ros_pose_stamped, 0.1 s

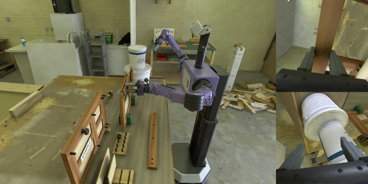R 341 -575 365, 60 30 -74, -19 95 24, 94. L 586 169 314, 99 -10 -1, -2 -6 -100, 39. Base. Camera 508 1158 866, 0 -86 -51, -100 0 0
right_pose: {position: {x: 0.3412, y: -0.5748, z: 0.3651}, orientation: {x: -0.049, y: 0.933, z: 0.144, w: 0.327}}
right_gripper: {position: 0.0937}
left_pose: {position: {x: 0.5861, y: 0.1688, z: 0.3141}, orientation: {x: -0.493, y: 0.512, z: -0.536, w: 0.455}}
left_gripper: {position: 0.0394}
base: {forward: 0.0000, left: 0.0000, turn_left: 0.000}

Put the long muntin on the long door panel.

right_pose: {position: {x: 0.3411, y: -0.5749, z: 0.3650}, orientation: {x: -0.049, y: 0.933, z: 0.144, w: 0.327}}
right_gripper: {position: 0.0940}
left_pose: {position: {x: 0.5867, y: 0.1717, z: 0.3105}, orientation: {x: -0.493, y: 0.512, z: -0.537, w: 0.455}}
left_gripper: {position: 0.0292}
